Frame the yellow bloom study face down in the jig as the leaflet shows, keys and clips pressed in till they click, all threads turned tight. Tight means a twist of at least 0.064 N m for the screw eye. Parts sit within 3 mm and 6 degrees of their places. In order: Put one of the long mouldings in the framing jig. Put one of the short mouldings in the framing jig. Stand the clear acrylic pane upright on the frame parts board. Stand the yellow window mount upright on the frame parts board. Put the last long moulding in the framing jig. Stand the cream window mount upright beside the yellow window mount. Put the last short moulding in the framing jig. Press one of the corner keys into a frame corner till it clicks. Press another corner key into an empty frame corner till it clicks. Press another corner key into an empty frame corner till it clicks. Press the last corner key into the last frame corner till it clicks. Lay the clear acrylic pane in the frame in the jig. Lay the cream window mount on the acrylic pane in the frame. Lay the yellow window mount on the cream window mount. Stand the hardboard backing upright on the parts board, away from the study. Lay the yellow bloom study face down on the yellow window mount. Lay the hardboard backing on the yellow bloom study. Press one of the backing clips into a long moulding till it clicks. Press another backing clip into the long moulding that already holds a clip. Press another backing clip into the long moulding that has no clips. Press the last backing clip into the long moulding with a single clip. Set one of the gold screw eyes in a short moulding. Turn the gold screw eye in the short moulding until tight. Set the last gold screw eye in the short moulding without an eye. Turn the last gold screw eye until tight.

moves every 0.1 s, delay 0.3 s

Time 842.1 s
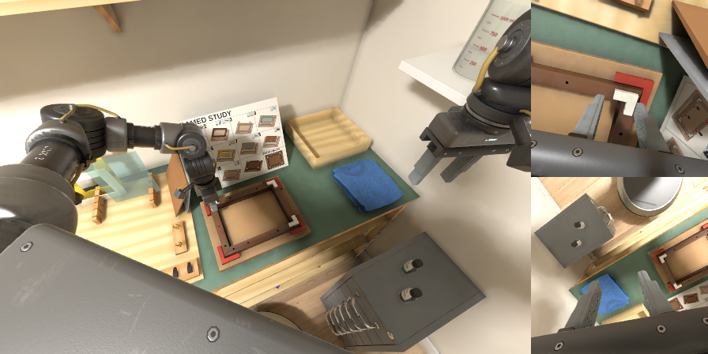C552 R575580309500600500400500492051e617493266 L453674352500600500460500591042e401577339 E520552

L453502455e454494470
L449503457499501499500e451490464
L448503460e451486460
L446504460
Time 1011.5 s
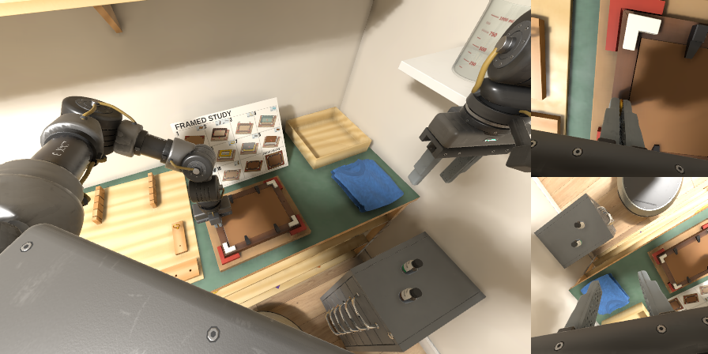C552 R575580310500600500400500492051e617494266 L460678335500600500595500532004e408576342 E520552

L499501500500553500500
L499501500500555500500
L499501500500554500500
L499501500500554500500
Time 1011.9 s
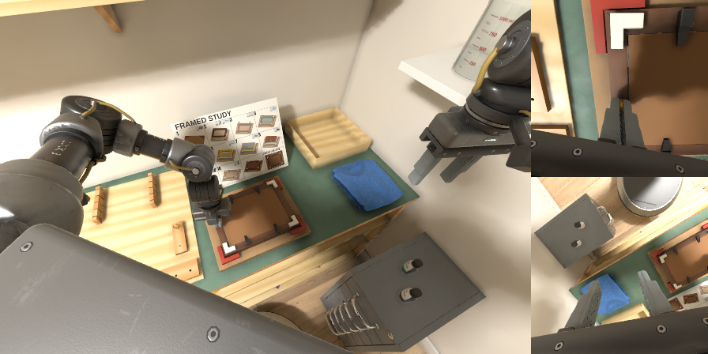C552 R575580310500600500400500492051e617494266 L459678335500600500600500505004e408576342 E520552

L499500500500554500500
L499500500500555500500
L499501500500555500500
L499501500500555500500
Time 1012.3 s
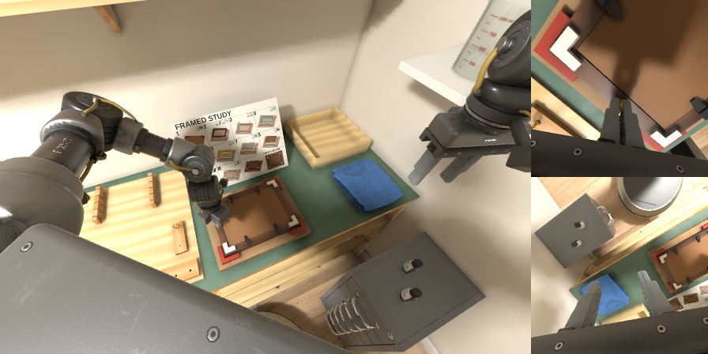C552 R575580310500600500400500492051e617494266 L459678335500600500576500435004e409574343 E520552

L499501500500555500500
L499500500500555500500
L499500500500555500500
L499501500500555501500
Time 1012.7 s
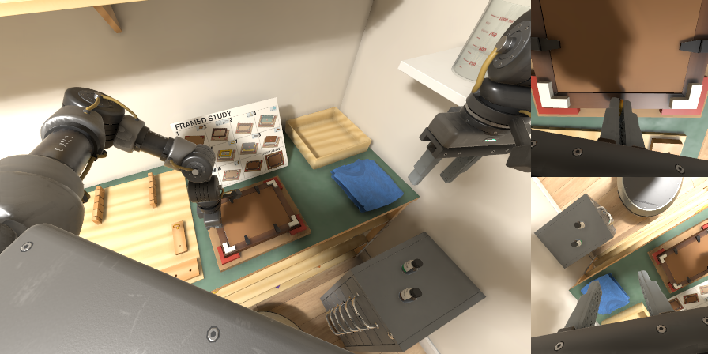C552 R575580310500600500400500492051e617494266 L459679335500600500510500400004e410573344 E520552

L499501500500555501500
L499501500500551500500
L499501500500534500500
hold
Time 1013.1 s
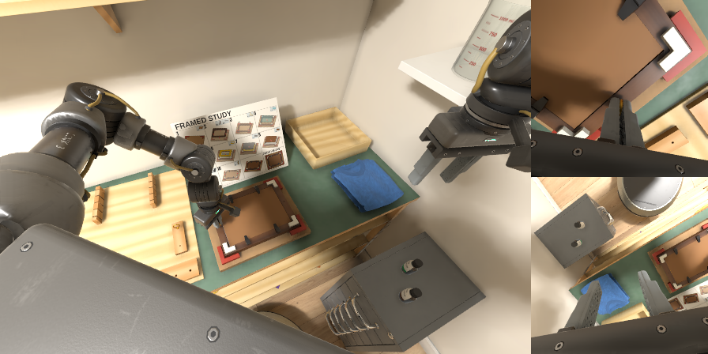C552 R575580309500600500400500492051e617494266 L459679335500600500438500422004e412571345 E520552

hold
hold
L499501500500500500529
hold
